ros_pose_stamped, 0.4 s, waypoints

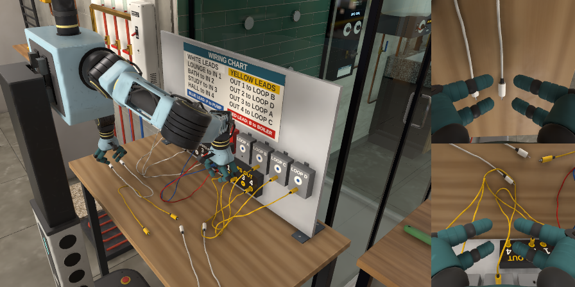R 359 -341 204, 4 0 -100, 0 100 0, 25, tips 19 -20 109, 19 21 109, -19 20 109, -19 -20 109. L 202 239 39, 0 -2 -100, -100 6 0, 23, tips 19 20 109, 19 -20 109, -19 -20 109, -19 20 109. Base. Camera -268 -1089 884, 55 68 -49, 78 -62 1
right_pose: {position: {x: 0.3590, y: -0.3406, z: 0.2036}, orientation: {x: 0.001, y: 1.000, z: 0.002, w: 0.020}}
right_gripper: {position: 0.0246}
right_thumb: {thumb_x: 0.0186, thumb_y: -0.0203, thumb_z: 0.1088}
right_index: {index_x: 0.0186, index_y: 0.0206, index_z: 0.1087}
right_middle: {middle_x: -0.0186, middle_y: 0.0201, middle_z: 0.1091}
right_ring: {ring_x: -0.0186, ring_y: -0.0200, ring_z: 0.1089}
left_pose: {position: {x: 0.2023, y: 0.2386, z: 0.0392}, orientation: {x: 0.685, y: -0.729, z: 0.007, w: 0.008}}
left_gripper: {position: 0.0232}
left_thumb: {thumb_x: 0.0186, thumb_y: 0.0198, thumb_z: 0.1090}
left_index: {index_x: 0.0186, index_y: -0.0196, index_z: 0.1093}
left_middle: {middle_x: -0.0186, middle_y: -0.0199, middle_z: 0.1092}
left_ring: {ring_x: -0.0186, ring_y: 0.0197, ring_z: 0.1090}
base: {forward: 0.0000, left: 0.0000, turn_left: 0.000}

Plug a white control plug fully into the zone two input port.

right_pose: {position: {x: 0.3589, y: -0.3405, z: 0.2037}, orientation: {x: 0.001, y: 1.000, z: 0.003, w: 0.021}}
right_gripper: {position: 0.0249}
right_thumb: {thumb_x: 0.0186, thumb_y: -0.0204, thumb_z: 0.1088}
right_index: {index_x: 0.0186, index_y: 0.0212, index_z: 0.1089}
right_middle: {middle_x: -0.0186, middle_y: 0.0203, middle_z: 0.1095}
right_ring: {ring_x: -0.0186, ring_y: -0.0203, ring_z: 0.1091}
left_pose: {position: {x: 0.2040, y: 0.2390, z: -0.0095}, orientation: {x: 0.684, y: -0.729, z: 0.008, w: 0.008}}
left_thumb: {thumb_x: 0.0186, thumb_y: 0.0202, thumb_z: 0.1090}
left_index: {index_x: 0.0186, index_y: -0.0195, index_z: 0.1093}
left_middle: {middle_x: -0.0186, middle_y: -0.0205, middle_z: 0.1091}
left_ring: {ring_x: -0.0186, ring_y: 0.0196, ring_z: 0.1091}
